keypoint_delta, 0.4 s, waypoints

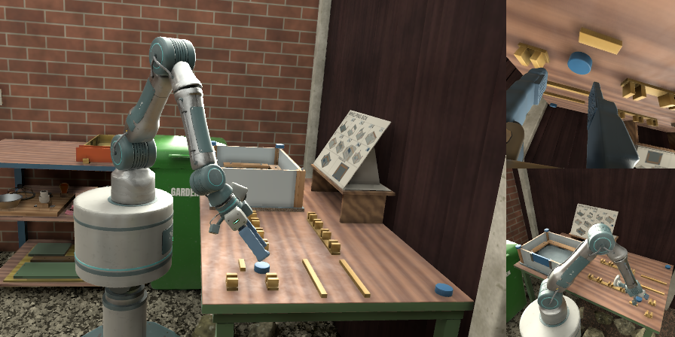R 53 491 1127, 63 77 8, -13 0 99, 67. Base. Camera 1312, 2 23 97, 100 -7 0

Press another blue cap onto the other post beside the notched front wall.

R501500502499501500498501500 B500501500
